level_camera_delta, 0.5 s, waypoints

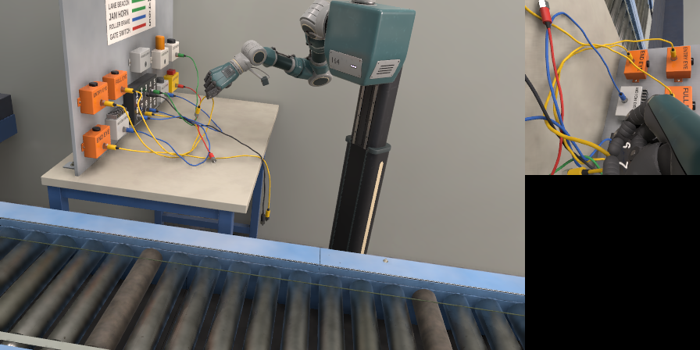R -148 482 1609, -56 77 29, -45 1 -89, 0, tips 18 37 107, 19 52 108, 7 45 63, -10 43 56, -22 42 51. Base. Camera 1486, 4 43 90, 100 -9 0

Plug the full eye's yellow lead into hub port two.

R502504513500510500500t500506497i501495497m500499501r500500500l501500500 B500500500
